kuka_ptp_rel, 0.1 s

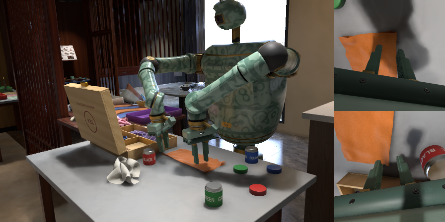R joints 103 11 -118 78 -94 81 112, 495 -51 47, -17 1 -99, 95 26 -16, 29. L joints 111 25 -127 98 -100 70 -61, 480 149 46, -5 3 -100, 95 -29 -6, 29. Torso joints 289. Base. Camera 1170 835 437, -61 -77 -21, -78 63 -5

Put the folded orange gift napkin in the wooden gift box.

R: PTP_REL {A1 0.22, A2 -0.10, A3 0.04, A4 0.19, A5 -0.01, A6 0.01, A7 -3.20}
L: PTP_REL {A1 0.78, A2 0.10, A3 -0.56, A4 2.42, A5 -1.97, A6 -1.00, A7 -0.26}
